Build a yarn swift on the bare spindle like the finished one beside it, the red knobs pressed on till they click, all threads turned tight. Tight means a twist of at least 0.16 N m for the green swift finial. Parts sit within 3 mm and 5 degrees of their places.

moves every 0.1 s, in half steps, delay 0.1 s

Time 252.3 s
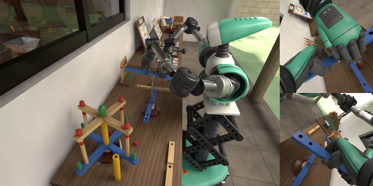C533 R545621485474596486494484401026t515526624i521567625m504568625r488568622l472564609e600565586 L519617488484598488489486402024t515473624i521434625m504434625r487435622l473437609e548579393

Rt500499500i500502500m500502500r500502500l500503500
Rt500499500i500503500m500503500r500503500l500503500
Rt500495500i500506500m500506500r500506500l500507500
Rt500495500i500504500m500504500r500504500l500509500
Rt500495500
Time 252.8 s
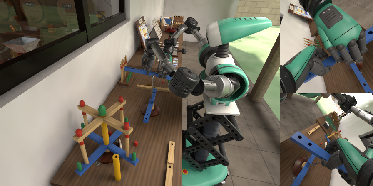C533 R545621485474596486494484401038t515520624i521573625m504573625r488574622l472574609e600565586 L519617488484598488490486402024t516473624i521434625m504434625r488435622l473437609e548579393

Rt500499500
R501496502t500498500i500502500m500502500r500502500l500504500
R504482502t500497500i500504500m500504500r500504500l500504500
R510466508
R516458525t500498500
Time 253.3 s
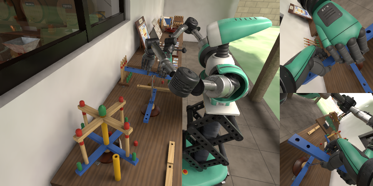C533 R545618486474596486494484401045t515517624i521576625m504577625r488577622l472579609e601565586 L519617488484598488490486402024t517473624i521434625m504434625r488436622l473437609e548579393

R520462547
R519476564 Lt500470489i499517495
R518492571
R513500563
R509500544 Lt500471489
